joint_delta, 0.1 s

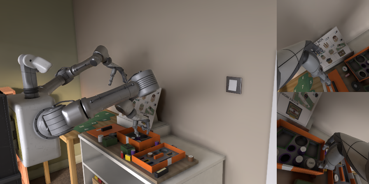R joints 103 46 -100 106 -119 71 -76, 621 -92 115, 5 -1 -100, 97 -23 6, 30, tips 13 19 134, 16 83 135, 7 47 80, -11 43 71. L joints 88 61 -49 113 75 -98 67, 648 187 389, 0 0 -100, -100 0 0, 104, tips 9 10 133, 25 -112 135, 6 -113 135, -11 -113 131. Torso joints 627. Base. Camera -212 -1167 665, 59 78 -21, 79 -61 -4

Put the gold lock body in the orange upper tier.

R491572486561444430443501t500499500i500501500m500500501r500500500 B500500500
